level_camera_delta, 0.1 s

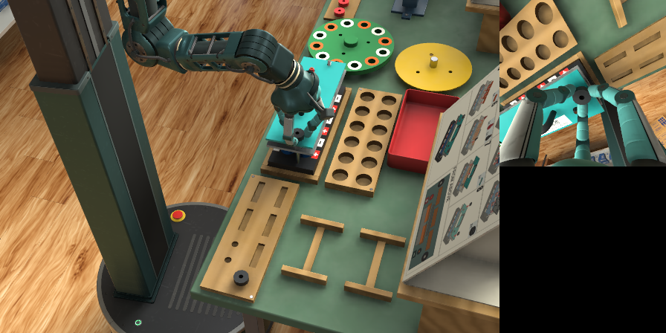R 22 993 992, -1 100 1, -99 -1 -16, 23, tips 0 -21 152, 16 9 152, -17 10 152. Base. Camera 1114, -6 74 67, 100 8 0

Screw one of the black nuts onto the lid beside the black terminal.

R501499499499535499486t500502499i497498499m503498499 B500500500
